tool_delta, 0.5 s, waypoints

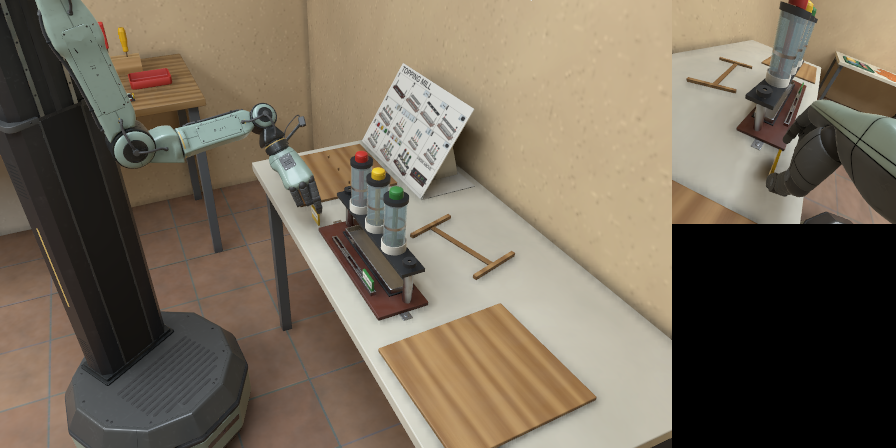R -79 828 1284, 29 95 11, 39 -1 -92, 39, tips 19 16 149, 19 96 150, 8 53 89, -13 49 80. Base. Camera 898, -1 58 82, 100 2 0

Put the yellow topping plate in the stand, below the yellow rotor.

R493502531500500500490t500507500i500493500m500500500r500500499 B500500500
